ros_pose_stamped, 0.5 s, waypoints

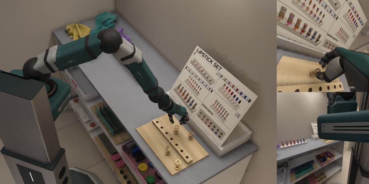R 304 -564 89, 0 1 -100, 37 -93 0, 26, tips 15 26 124, 23 67 125, 7 67 125. Base. Camera -798 -753 1401, 66 24 -71, 35 -94 1
pose: {position: {x: 0.3044, y: -0.5641, z: 0.0889}, orientation: {x: -0.982, y: -0.188, z: -0.002, w: 0.003}}
gripper: {position: 0.0257}
thumb: {thumb_x: 0.0149, thumb_y: 0.0264, thumb_z: 0.1240}
index: {index_x: 0.0235, index_y: 0.0670, index_z: 0.1249}
middle: {middle_x: 0.0065, middle_y: 0.0671, middle_z: 0.1248}
base: {forward: 0.0000, left: 0.0000, turn_left: 0.000}

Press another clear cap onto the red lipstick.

pose: {position: {x: 0.2978, y: -0.5683, z: 0.0821}, orientation: {x: -0.982, y: -0.188, z: 0.000, w: 0.001}}
gripper: {position: 0.0254}
thumb: {thumb_x: 0.0151, thumb_y: 0.0268, thumb_z: 0.1241}
index: {index_x: 0.0234, index_y: 0.0670, index_z: 0.1249}
middle: {middle_x: 0.0065, middle_y: 0.0664, middle_z: 0.1247}
base: {forward: -0.0001, left: 0.0000, turn_left: 0.001}
